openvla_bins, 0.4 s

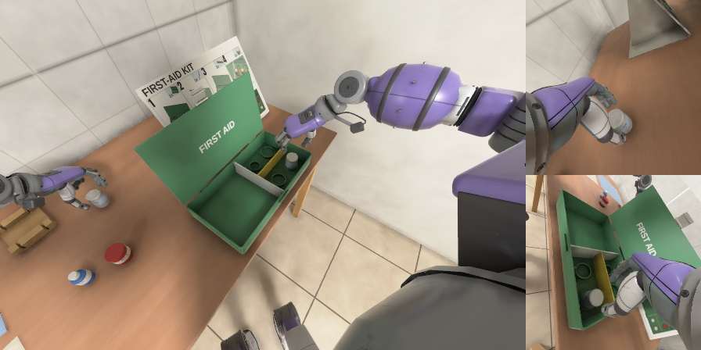R 97 -91 598, -3 38 93, -98 15 -10, 49, tips 15 15 125, 24 78 126, 7 78 126, -10 40 66. L -498 56 565, 1 57 82, -9 82 -56, 61, tips 15 -9 124, 24 -85 126, 7 -85 125, -10 -41 66. Base. Head -25 55. Camera 546, 0 -57 -82

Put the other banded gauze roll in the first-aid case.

128 128 128 128 128 128 129 128 128 128 128 128 128 128 128 128 128 128 128 128 129 130 128 128 128 149 128 125 128 128 131 128 128 131 128 128 128 128 128 128 128 128 128
